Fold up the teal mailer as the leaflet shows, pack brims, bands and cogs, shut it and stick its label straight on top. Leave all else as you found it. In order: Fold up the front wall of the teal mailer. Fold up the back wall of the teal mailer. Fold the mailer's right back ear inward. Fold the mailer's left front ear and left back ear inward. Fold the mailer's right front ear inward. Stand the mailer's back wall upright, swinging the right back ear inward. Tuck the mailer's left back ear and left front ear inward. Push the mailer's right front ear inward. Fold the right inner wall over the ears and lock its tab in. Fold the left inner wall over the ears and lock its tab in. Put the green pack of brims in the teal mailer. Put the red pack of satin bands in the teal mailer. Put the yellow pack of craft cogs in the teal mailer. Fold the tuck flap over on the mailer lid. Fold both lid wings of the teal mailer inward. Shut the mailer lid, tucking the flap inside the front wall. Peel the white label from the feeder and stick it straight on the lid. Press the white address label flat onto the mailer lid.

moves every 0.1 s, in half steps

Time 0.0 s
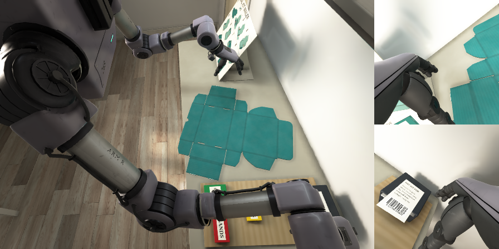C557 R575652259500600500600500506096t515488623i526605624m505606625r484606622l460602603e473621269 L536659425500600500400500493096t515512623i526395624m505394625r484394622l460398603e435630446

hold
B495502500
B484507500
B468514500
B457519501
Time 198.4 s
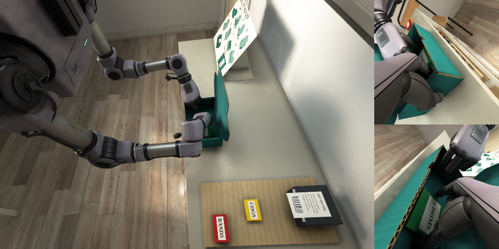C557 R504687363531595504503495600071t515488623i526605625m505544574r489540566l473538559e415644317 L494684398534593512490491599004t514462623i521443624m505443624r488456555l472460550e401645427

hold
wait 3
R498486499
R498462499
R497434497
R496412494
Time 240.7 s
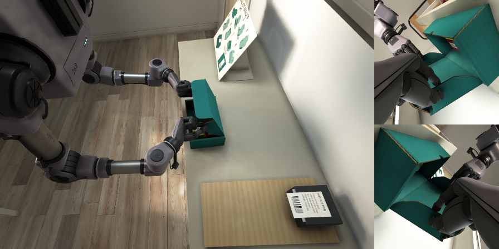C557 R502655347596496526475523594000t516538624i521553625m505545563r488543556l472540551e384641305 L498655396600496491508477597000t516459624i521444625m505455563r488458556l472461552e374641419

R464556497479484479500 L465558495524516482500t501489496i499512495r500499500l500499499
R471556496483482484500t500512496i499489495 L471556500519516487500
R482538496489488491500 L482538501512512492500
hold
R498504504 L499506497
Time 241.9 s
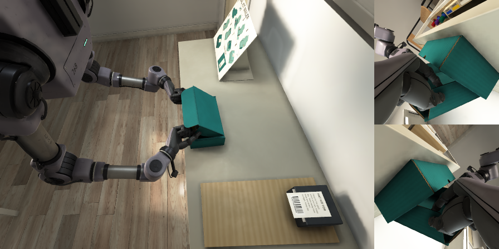C557 R496664346592487537470537588000t516538624i521554625m505545563r488543556l472540551e382641303 L492665395597487480514463592000t516464624i521442625m505455563r488457556l472460551e372640421

Lt500501500i500497500
Lt500506500i501493500m500501503r500501503l500501502
Lt500511499i501490500m500501507r500501505l500501504
Lt499515499i501489500m500502507r500501505l500501504
Lt498517498i501489500m500500506r500501505l500501505
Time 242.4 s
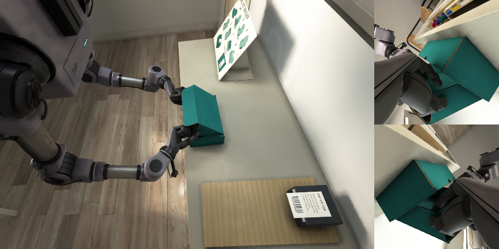C557 R496664346592488537470537588000t515538624i521554625m505545563r488543556l472540551e382641303 L491665395597487480514463592017t516476624i522432625m505457569r488458560l473461554e372640421

Lt498517498i501489500m500500504r500501504l500501504
Lt499517498i501489500m500499503r500502504l500501504
Lt500508501i501489500
Lt500504502i501489500m500500501
Lt501501502i501491500
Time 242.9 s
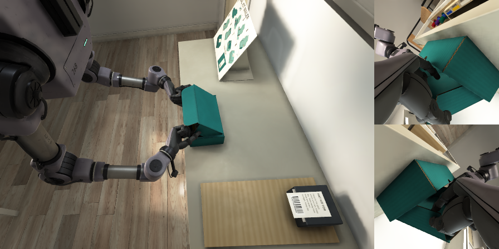C557 R496664346592488537470537588000t515538623i521554625m505545563r488543556l472540551e382641303 L491665395597487480514463592046t515496624i524414625m505456574r489460566l473462559e372640421

Lt500501501i500496500
hold
Li500501500
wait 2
L497500501
L492500503
L475502511
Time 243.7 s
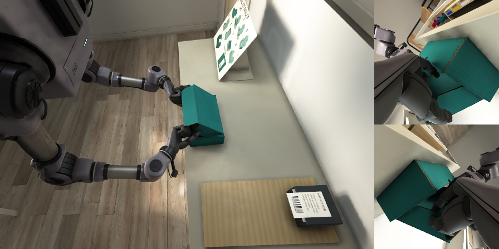C557 R496664346592488537470537588000t515538623i521554625m505545563r488543556l472540551e382641303 L490665395597487480514463592049t515497625i524410625m505457574r489460566l473462559e371640421

L458502516
L447504520
L445502519
L447502520
L450500517498498504500
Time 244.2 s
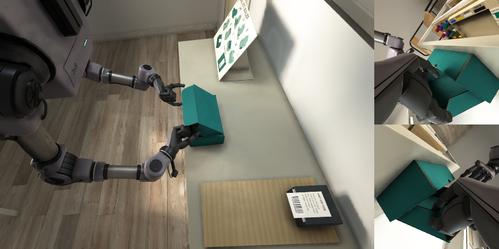C557 R496664346592488537470537588000t515538623i521554625m505545563r488543556l472540551e382641303 L477666400597488480515463592049t515497625i524410625m505457574r489460566l473462559e361635425

L467486509492492518500
L486468498482484534500
L495456491478480543500
L496458489477480545500
L497458492477478545500
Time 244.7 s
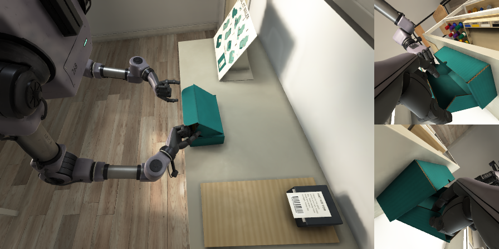C557 R496665346592488537470537588000t515538623i521554625m505545563r488543556l472540551e382641303 L474658399598517494509482598049t515497625i524410625m505457574r489460566l473462559e352630426

L500458491477478545500
L500456491475480544500
L499456493475482546500
L499458493475480546500
L503460493476480546500
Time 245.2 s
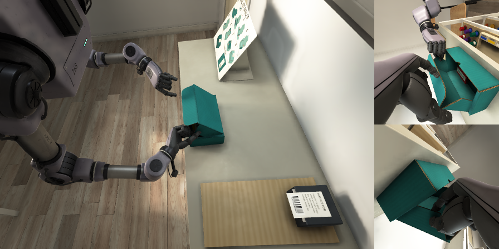C557 R496665346592488537470537588000t515538623i521554625m505545563r488543556l472540551e382641303 L473649398585553504493503600049t515497625i524410625m505457574r489460566l473462559e355631436

R500502500 L511466485476478546500
L520474481476478546500
L529484469474478547500
L536490464475478546500
L540492461476478546500
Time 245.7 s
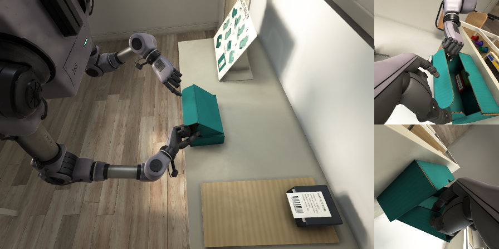C557 R496665346592488537470537588000t515539623i521554625m505545563r488543556l472540551e382641303 L479645391556583503470517594049t515497625i524410625m505457574r489460566l473462559e375641431

L537492462476480546500
L538492465477480545500
L539492463477480545500
L539492463477480545500
L538496465477480545500
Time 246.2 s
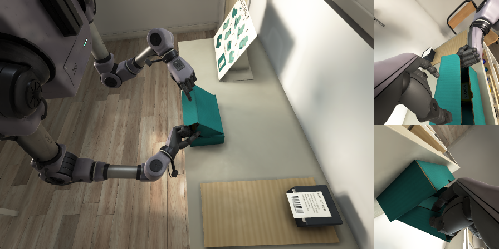C557 R496665346592488537470537588000t515539623i521554625m505545563r488543556l472540551e382641303 L488643381519598491446518582049t515497625i524410625m505457574r489460566l473462559e400644415

L536506470477478545500
L528516478477478545500
L525524483477478545500
L524528487477482540500
L517530492486488526500
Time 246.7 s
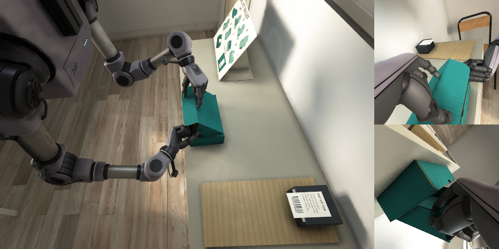C557 R496665346592488537470537588000t515539623i521554625m505545563r488543556l472540551e382641303 L494648375485595472428509568049t515497625i524410625m505457574r489460566l473462559e415643414

L509528500
L503518499
Rt501511497i499488495
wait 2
Rt500508497i499491496 Lt500499500
Rt500503499i500497499
R500500500t500499500i500501500
hold
Rt500499500 Li500501501
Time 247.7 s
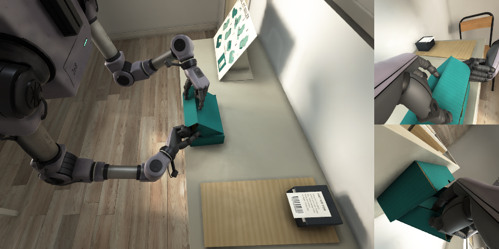C557 R496665346592488537470537588000t515537624i521556625m505545563r488543556l472540551e382641303 L494651375484594471427508567049t515498625i524410626m505457574r489460566l473462559e415643415

Rt500499500i500501500
Rt500497500i500503500 Lt500499499
Rt500492500i501508500m500499503r500499503l500499502 Lt500499500
Rt500488500i501510500m500499506r500498506l500499504 Lt500493500i499506500m500500499r500499499l500500499
Rt500487500i501511500m500500507r500498508l500499504 Lm500500497r500499498l500500498
Rt500488500i501511500m500500506l500499505 Lt500493501i500507500r500500497l500500497
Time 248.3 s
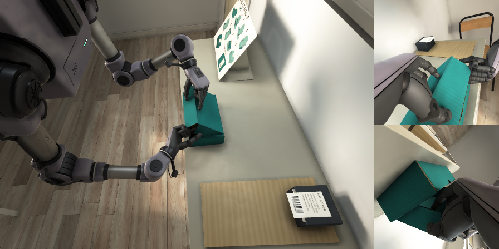C557 R496665346592488537470537588018t515524624i522569625m505544569r489540563l473539555e382641303 L494651375484594471427508567044t516493624i524412626m505457572r489459564l473462558e415643415

Rt500489500i501511500m500500505r500500504l500499504 Lt500494500i500507500m500500497r500500497
Rt500489500i501511500m500500504l500499503 Li500507500m500500497r500500497l500500498
Rt500489500i501511500r500500502l500500502 Lt500497500i500505500m500500497r500500497l500500498
Rt500488500i501511500m500500501l500500501 Lt499500500i500502500r500499498l500499498
Rt500488500i501511500 Lt499501500i500501500r500499500l500499499
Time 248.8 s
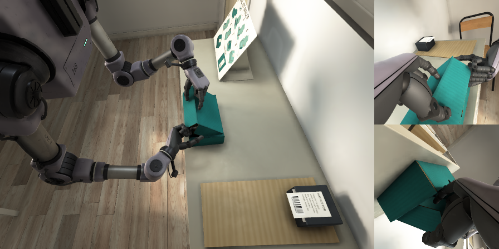C557 R496665346592488537470537588044t515506624i524587625m505544574r489540566l473538559e382641303 L494651375484594471427508567040t516491625i524414626m505457568r488459560l473461554e415643415

Rt500488500i501511500 Lt499502500m500500501r500500501l500500501
Rt500489500i501511500 Li500500499m500500502r500500502
Rt500490500i501511500 Lt499502500r500501502l500501502
Rt500491499i501509499 Lt499502500m500500502r500500502l500500502
Lt499500500i500502501m500500502r500500502l500500502
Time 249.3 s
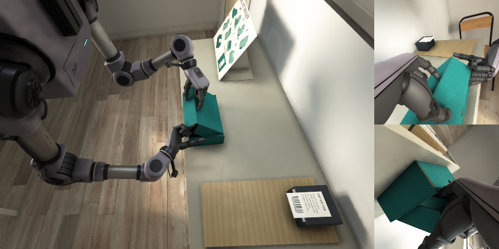C557 R496665346592488537470537588070t515489623i526604625m505544574r489540566l473538559e382641303 L494651375484594471427508568043t516493625i524413625m505457570r489459563l473462557e415643415

Lm500500502
hold
Li500501500m500500501r500500501
R498500499 Ll500500501
R496500498
R493500497
R477502487
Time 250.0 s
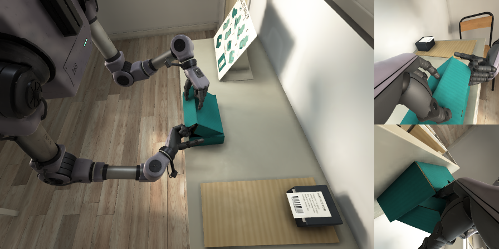C557 R495665346592488537470537588071t515488623i526603625m505544574r489540566l473538559e382641303 L494651375484594471427508568043t515493625i524414626m505457572r489459564l473462559e415643415

R462502478 Lm500500501
R449504472
R451504473 L500502500
R451504473
R456502467
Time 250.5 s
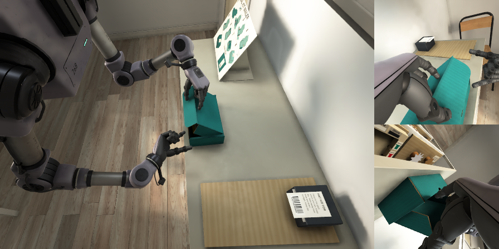C557 R483666339592488537469537588071t515488623i526603625m505544574r489540566l473538559e372636297 L494651375484594471427508568043t515493625i524414626m505457573r489459564l473462559e415643415

R483500442
R512500415501500503500
R540492422500502513500
R556486444503506528500
R572478473503508541500
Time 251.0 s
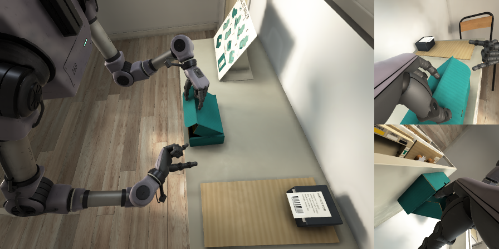C557 R490664323594500535466532589071t515488623i526603625m505544574r489540566l473538559e376633279 L494651375484594471427508567043t515493625i524414626m505457573r489459564l473462559e415643415

R578474488504508548500
R582470494504510553500
R581470496504510554500
R580474499505510555500
R577480505505510555500
